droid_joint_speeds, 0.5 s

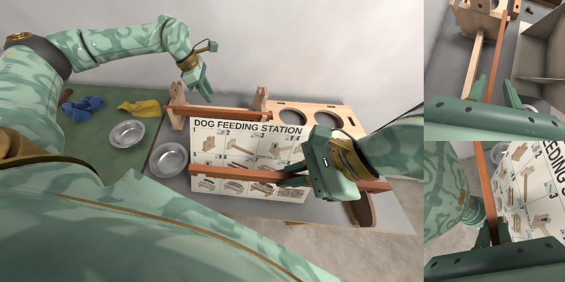R joints 72 47 -66 137 -113 93 -51, 291 -77 239, -17 47 -86, 94 34 0, 16. L joints 89 59 -85 103 -101 77 -51, 504 220 223, 14 -45 -88, -94 -33 2, 38. Torso joints 351. Base. Camera 124 30 573, 48 23 -84, 43 -90 0

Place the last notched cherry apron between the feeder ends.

[0.40, -0.04, 0.24, -0.24, 0.39, 0.32, -0.16, 1.00, 0.00, 0.00, 0.00, 0.00, 0.00, 0.00, 0.00, 0.66, 0.000, 0.000, 0.000, 0.000]
